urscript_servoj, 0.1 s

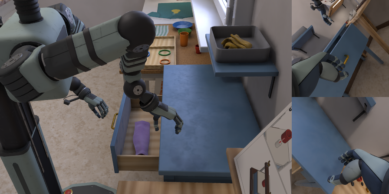R joints 114 7 45 124 60 35 28, 434 -96 890, 0 0 -100, 99 -10 0, 55, tips 12 5 105, 18 72 105, 3 73 105, -11 73 102. L joints 12 68 57 108 -66 -4 -141, 164 243 712, 28 -20 -94, -78 53 -34, 12, tips 13 -27 105, 18 -51 105, 3 -51 105, -10 -52 102. Torso joints 765. Base. Camera 337 -849 1537, 3 83 -56, 100 -8 -6
servoj([1.9855, 0.1278, 0.7815, 2.1703, 1.0408, 0.6066, 0.4906]) # right
rq_move(82) # right
set_thumb([0.012, 0.005, 0.105]) # right
set_index([0.018, 0.072, 0.105]) # right
set_middle([0.003, 0.073, 0.105]) # right
set_ring([-0.011, 0.073, 0.102]) # right
servoj([0.2099, 1.1823, 0.9896, 1.8800, -1.1520, -0.0650, -2.4587]) # left
rq_move(217) # left
set_thumb([0.013, -0.027, 0.105]) # left
set_index([0.018, -0.051, 0.105]) # left
set_middle([0.003, -0.051, 0.105]) # left
set_ring([-0.010, -0.052, 0.102]) # left
set_torso([0.765])
set_base([0.000, 0.000, 0.0000])

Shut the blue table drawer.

servoj([1.9999, 0.1826, 0.7638, 2.1545, 0.9952, 0.5997, 0.4033]) # right
set_thumb([0.013, 0.006, 0.104]) # right
servoj([0.1752, 1.0753, 1.0065, 1.7381, -1.1786, -0.0406, -2.4022]) # left
rq_move(218) # left
set_index([0.018, -0.051, 0.106]) # left
set_ring([-0.010, -0.053, 0.102]) # left
set_base([0.000, 0.000, -0.0001])
